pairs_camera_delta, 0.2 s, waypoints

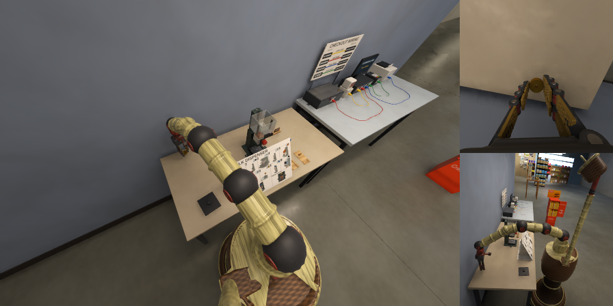R -335 -11 1134, -1 58 82, -73 56 -40, 31. Base. Camera 1717, 1 -58 -82

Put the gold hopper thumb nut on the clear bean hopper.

position x=+0 y=-1 z=-1 rotation rx=-0.2 ry=+0.1 rz=+0.0 grip=-31 | base forward=+0 left=+0 turn_left=+0.0
